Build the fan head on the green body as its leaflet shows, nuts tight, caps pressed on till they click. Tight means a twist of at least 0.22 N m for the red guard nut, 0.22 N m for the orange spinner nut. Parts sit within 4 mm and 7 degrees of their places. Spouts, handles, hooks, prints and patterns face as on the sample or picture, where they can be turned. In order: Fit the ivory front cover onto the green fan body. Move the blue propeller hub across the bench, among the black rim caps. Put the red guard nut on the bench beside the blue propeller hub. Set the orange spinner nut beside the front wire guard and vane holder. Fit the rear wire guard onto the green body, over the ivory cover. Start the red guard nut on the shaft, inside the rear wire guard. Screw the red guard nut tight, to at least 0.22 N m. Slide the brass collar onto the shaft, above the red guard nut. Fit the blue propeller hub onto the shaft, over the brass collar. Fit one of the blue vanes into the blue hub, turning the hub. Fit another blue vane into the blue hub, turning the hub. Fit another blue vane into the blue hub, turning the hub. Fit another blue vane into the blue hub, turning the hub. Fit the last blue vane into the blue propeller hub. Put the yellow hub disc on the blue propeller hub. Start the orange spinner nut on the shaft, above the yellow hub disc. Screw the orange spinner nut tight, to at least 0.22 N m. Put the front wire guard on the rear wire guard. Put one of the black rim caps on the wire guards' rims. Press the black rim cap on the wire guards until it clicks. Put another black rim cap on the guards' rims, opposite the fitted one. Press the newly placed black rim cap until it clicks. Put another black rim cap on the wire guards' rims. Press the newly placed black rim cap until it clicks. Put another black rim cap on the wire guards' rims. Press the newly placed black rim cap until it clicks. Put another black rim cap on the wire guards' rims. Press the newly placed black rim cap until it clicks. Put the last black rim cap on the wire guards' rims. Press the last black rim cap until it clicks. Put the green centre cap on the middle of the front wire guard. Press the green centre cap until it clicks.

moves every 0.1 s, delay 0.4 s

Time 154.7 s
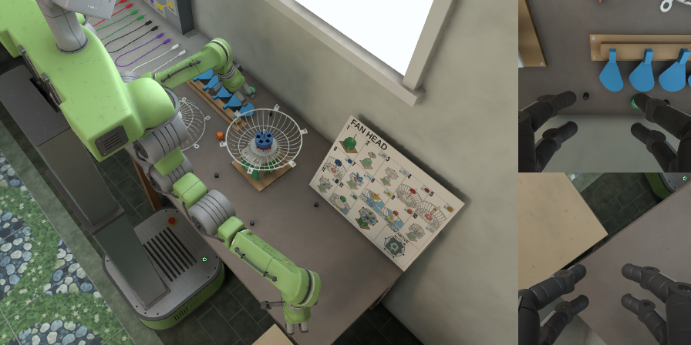C558 R526816331500600501488499599036t519474647i518526646m482526647r482474647e471765383 L485807522526594523435500576059t518538647i518463646m482462646r482538646e396771492

hold
hold
Lt500494500i500505500m500505500r500495500
Lt500489500i500511500m500511500r500489500
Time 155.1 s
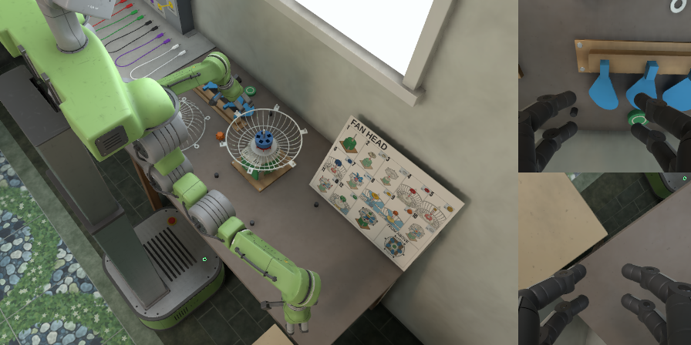C558 R526816331500600501488499599036t519474647i518526646m482526647r482474647e471765383 L484818524527593524434500575059t518538647i518463646m482462646r482538646e394774492

Lt500488500i500512500m500512500r500488500
Lt500488500i500512500m500511500r500489500
Lt500498500i500502500m500502500r500498500
Lt500495498i500507498m500508498r500493498
Lt500497500i500503500m500504500r500496500
